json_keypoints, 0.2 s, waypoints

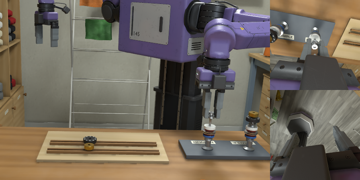R 362 -340 219, 0 0 -100, 0 -100 0, 94. L 365 443 119, 0 0 -100, 73 -68 0, 21. Base. Camera 1221 926 420, -72 -65 -25, -68 73 5
{"right": {"points": [361.7, -340.2, 338.7, 361.8, -283.2, 218.7, 361.8, -397.2, 218.7]}, "left": {"points": [365.0, 442.5, 239.1, 380.1, 428.7, 119.1, 350.2, 456.7, 119.1]}, "base": [0.0, 0.0, 0.000]}

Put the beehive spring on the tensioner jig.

{"right": {"points": [361.8, -340.3, 338.6, 361.9, -283.3, 218.6, 361.9, -397.3, 218.6]}, "left": {"points": [365.1, 442.8, 223.9, 372.5, 436.0, 104.0, 357.9, 449.6, 103.9]}}
